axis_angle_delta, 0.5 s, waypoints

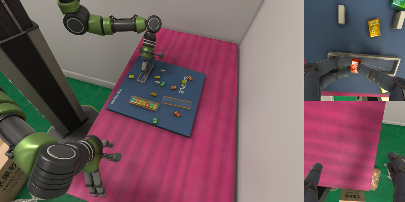R 646 -95 149, 15 7 -99, 58 -81 3, 126, tips 0 -75 146, 12 74 147, -12 74 147. L 385 405 35, 0 0 -100, 34 -94 0, 9, tips 0 13 128, 12 -13 130, -12 -13 130. Base. Camera 833 -123 716, -35 46 -82, 76 65 4

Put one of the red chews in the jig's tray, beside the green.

right position: 0.0 0.0 0.0
left position: -0.1 0.2 -0.3; rotation: 0.27 -0.22 0.94 0.6; gripper: 0.7
base: 0.0 0.0 0.0
